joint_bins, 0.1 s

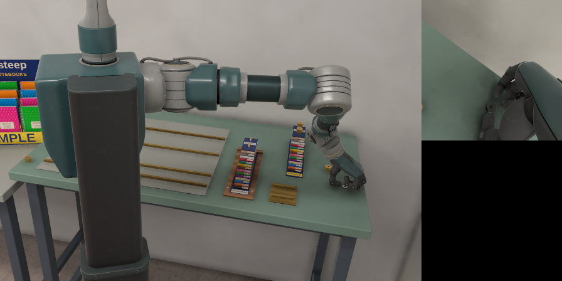R joints 79 108 -123 86 -127 57 -61, 138 -723 -8, 1 0 -100, -45 -89 -1, 15, tips 17 26 106, 17 67 107, 6 43 74, -10 40 66, -22 39 60. Torso joints 742. Base. Camera -854 7 768, 84 -24 -48, -25 -97 4

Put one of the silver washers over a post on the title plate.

128 128 128 128 128 128 128 31 129 130 128 129 126 128 128 128 128 128 128 128 128 128 128 128 128 128 128
